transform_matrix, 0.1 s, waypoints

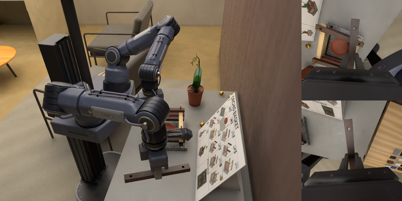R 514 -480 321, 0 0 -100, 48 -88 0, 19. L 352 -78 191, 0 0 -100, -85 -52 0, 19. Base. Camera 686 -924 937, -30 75 -59, 94 33 -6
right matrix: 0.878 0.479 0.001 0.514 0.479 -0.878 0.001 -0.480 0.002 0.000 -1.000 0.321; gripper: 0.019
left matrix: 0.520 -0.854 0.002 0.352 -0.854 -0.520 0.001 -0.078 0.000 -0.002 -1.000 0.191; gripper: 0.019
base: 0.000 0.000 0.000

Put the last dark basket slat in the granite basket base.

right matrix: 0.881 0.474 -0.002 0.514 0.474 -0.881 -0.004 -0.480 -0.004 0.003 -1.000 0.321; gripper: 0.000
left matrix: 0.372 -0.928 0.001 0.342 -0.928 -0.372 0.002 -0.049 -0.001 -0.002 -1.000 0.181; gripper: 0.000
base: 0.000 0.000 0.001
